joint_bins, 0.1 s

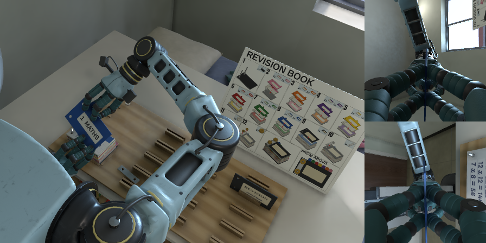R joints 84 16 -87 77 135 -88 73, 370 59 209, -66 41 -63, 68 -4 -73, 0, tips 19 -6 130, 19 6 131, -19 6 130, -19 -5 130. L joints 37 36 -116 107 -111 -94 105, 307 36 154, 66 -41 63, 68 -4 -73, 0, tips 19 6 129, 19 -5 130, -19 -5 131, -19 6 130. Torso joints 672. Base. Camera -67 -373 897, 60 24 -77, 47 -88 9

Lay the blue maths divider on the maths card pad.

128 128 128 128 128 128 128 0 128 121 130 128 138 132 128 136 132 128 119 132 128 128 128 128 128 128 128 0 128 128 128 128 128 128 128 128 128 128 128 128 128 128 128 128
